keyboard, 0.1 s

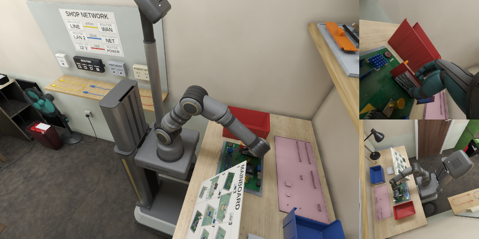R 337 751 555, 13 99 9, 32 -13 94, 31, tips 12 18 105, 20 61 106, 5 61 106. Base. Camera 839, -2 69 72, 100 3 0

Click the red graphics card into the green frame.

> a15 r15 w1 l2 z19
